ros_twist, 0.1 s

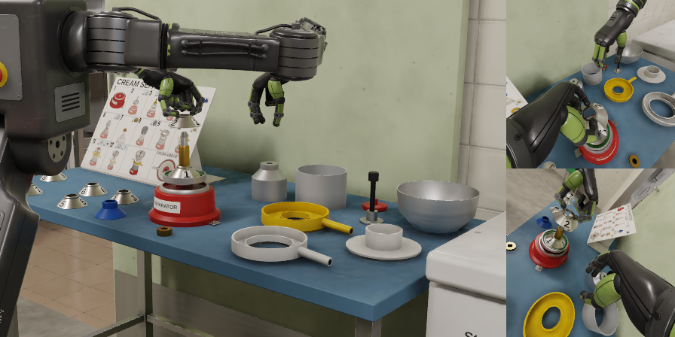R 496 -381 238, -1 0 -100, 50 87 0, 38, tips 15 20 124, 24 74 125, 6 73 125, -10 40 66, -21 39 59. L 449 -198 239, -29 -37 -88, -79 62 0, 18, tips 17 -23 107, 17 -68 108, 6 -45 65, -10 -42 58, -22 -41 53. Base. Camera -1216 -840 524, 94 27 -22, 28 -96 1

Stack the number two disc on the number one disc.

right_twist: {linear: {x: 0.003, y: 0.005, z: 0.001}, angular: {x: 0.00, y: 0.00, z: 0.00}}
right_gripper: {position: 0.038}
right_thumb: {thumb_x: 0.000, thumb_y: 0.000, thumb_z: 0.000}
right_index: {index_x: 0.000, index_y: 0.000, index_z: 0.000}
right_middle: {middle_x: 0.000, middle_y: 0.000, middle_z: 0.000}
right_ring: {ring_x: 0.000, ring_y: 0.000, ring_z: 0.000}
right_little: {little_x: 0.000, little_y: 0.000, little_z: 0.000}
left_twist: {linear: {x: 0.002, y: 0.001, z: -0.073}, angular: {x: 0.00, y: 0.00, z: 0.00}}
left_gripper: {position: 0.003}
left_thumb: {thumb_x: 0.000, thumb_y: 0.000, thumb_z: 0.000}
left_index: {index_x: 0.000, index_y: 0.000, index_z: 0.000}
left_middle: {middle_x: 0.000, middle_y: 0.000, middle_z: 0.000}
left_ring: {ring_x: 0.000, ring_y: 0.000, ring_z: 0.000}
left_little: {little_x: 0.000, little_y: 0.000, little_z: 0.000}
cmd_vel: {linear: {x: 0.000, y: 0.000}, angular: {z: 0.00}}
